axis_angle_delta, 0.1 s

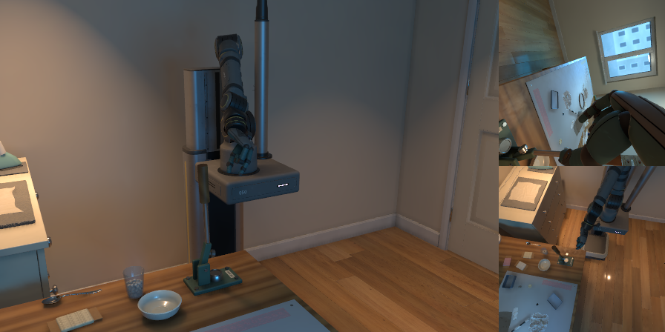R 418 -189 275, 20 -48 -85, 98 12 17, 29, tips 12 11 104, 13 68 105, 5 37 62. Camera 1476 -709 636, -85 45 -28, 47 88 0

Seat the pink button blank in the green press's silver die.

position: -0.1 -1.0 -1.5; rotation: 0.10 0.31 0.94 7.4; gripper: 2.8; thumb: 0.0 0.0 0.0; index: 0.0 0.0 -0.1; middle: 0.0 0.0 0.0
